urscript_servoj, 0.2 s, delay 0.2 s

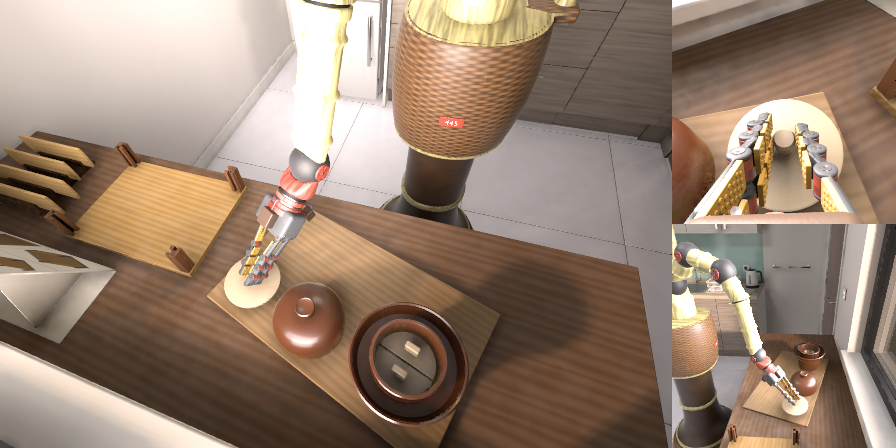R joints 29 46 48 70 0 -32 0, 689 -363 875, 65 -36 -67, -49 -87 0, 23. Torso joints 416. Base. Camera 948 -37 1536, -53 -22 -82, -30 95 -7
servoj([0.5042, 0.7994, 0.8325, 1.2201, 0.0021, -0.5568, 0.0029])
rq_move(211)
set_torso([0.416])
set_base([0.000, 0.000, 0.0000])

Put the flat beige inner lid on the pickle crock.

servoj([0.4619, 0.5886, 0.8354, 1.3695, 0.0030, -0.4985, 0.0054])
rq_move(255)
